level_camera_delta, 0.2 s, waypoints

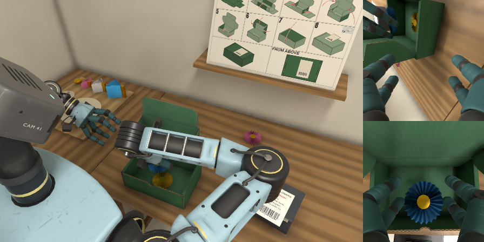R -83 630 550, 22 86 46, 91 0 -42, 60, tips 18 -38 131, 19 38 131, -19 38 132, -19 -38 131. L -263 617 655, 76 62 -21, -60 79 15, 80, tips 19 48 131, 19 -48 131, -19 -48 132, -19 48 131. Base. Camera 1509, -2 66 75, 100 3 0

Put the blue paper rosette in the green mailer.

R502519500500500500501t500500500i500500500m500499499r500500501 L500500500t500500500i500500500m500500500r500500500 B500500500
